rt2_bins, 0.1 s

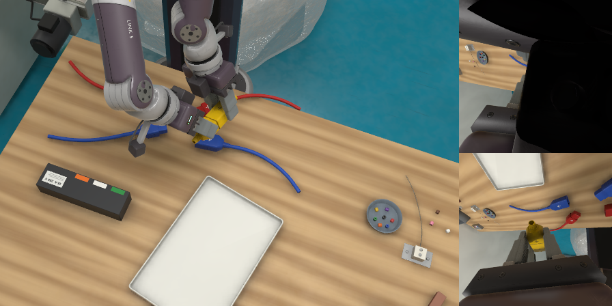R 491 120 196, -26 51 -82, -43 -82 -38, 33. L 436 152 185, 18 34 -92, -40 -83 -38, 33. Camera 1017 211 1163, -44 -3 -90, -17 98 5

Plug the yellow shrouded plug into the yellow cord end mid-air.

0 129 129 129 127 125 134 193 129 128 129 130 129 120 191
